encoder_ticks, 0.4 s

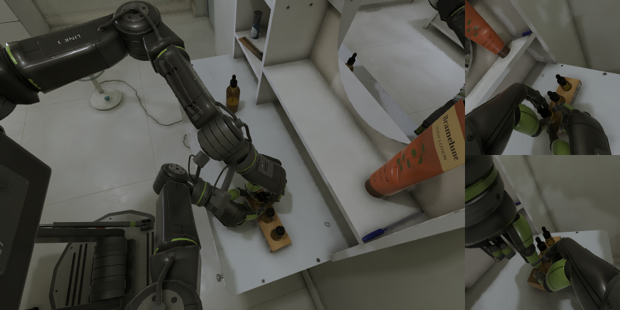R joints 86 -2 -117 91 -151 104 19, 550 17 38, 84 23 -48, 27 -96 1, 7, tips 16 33 123, 16 65 125, 7 45 62, -10 43 56, -22 41 51. L joints 95 23 -100 93 63 -60 59, 556 17 73, 0 1 -100, -94 35 1, 14, tips 16 -31 124, 24 -62 126, 6 -59 125, -9 -40 58, -21 -40 53. Torso joints 280. Base. Camera 428 -161 594, 13 50 -86, 98 -19 4
3022,2028,712,3088,331,3236,2264,7,16,33,123,16,65,125,7,45,62,-10,43,56,-22,41,51,3132,2314,906,3104,2764,1369,2720,14,16,-31,124,24,-62,126,6,-59,125,-9,-40,58,-21,-40,53,280,0,0,2048

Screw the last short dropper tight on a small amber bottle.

3022,2029,713,3088,334,3234,2262,0,20,73,101,25,20,98,7,45,62,-10,43,56,-21,41,51,3112,2353,931,3040,2989,1506,2245,0,16,-33,124,24,-60,126,7,-59,125,-10,-41,57,-21,-40,52,278,0,0,2048
